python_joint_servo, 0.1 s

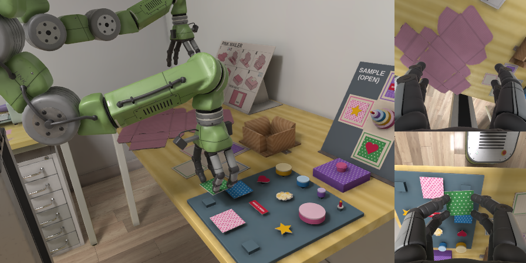R joints 16 -31 43 90 133 129 26, 361 -278 80, 0 -1 -100, -3 100 -1, 38, tips 18 -26 146, 18 28 147, -18 29 146, -18 -30 147. L joints 8 9 69 32 125 141 -135, 575 272 249, 0 0 -100, 31 -95 0, 126, tips 18 74 147, 18 -74 147, -18 -74 147, -18 74 147. Torso joints 814. Base. Camera 58 -827 476, 40 83 -39, 87 -48 -10
right.servo_j([0.274, -0.543, 0.758, 1.578, 2.330, 2.244, 0.458])
right.gripper.move(0.038)
right.move_thumb(0.018, -0.026, 0.146)
right.move_index(0.018, 0.028, 0.147)
right.move_middle(-0.018, 0.029, 0.146)
right.move_ring(-0.018, -0.030, 0.147)
left.servo_j([0.148, 0.159, 1.198, 0.557, 2.184, 2.462, -2.362])
left.gripper.move(0.126)
left.move_thumb(0.018, 0.074, 0.147)
left.move_index(0.018, -0.074, 0.147)
left.move_middle(-0.018, -0.074, 0.147)
left.move_ring(-0.018, 0.074, 0.147)
torso.move(0.814)
base.move(0.000, 0.000, 0.000)

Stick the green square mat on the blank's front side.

right.servo_j([0.086, -0.536, 0.735, 1.594, 2.339, 2.242, 0.631])
right.gripper.move(0.024)
right.move_index(0.018, 0.024, 0.146)
right.move_middle(-0.018, 0.025, 0.146)
right.move_ring(-0.018, -0.024, 0.146)
left.servo_j([0.149, 0.159, 1.186, 0.570, 2.184, 2.462, -2.363])
torso.move(0.815)
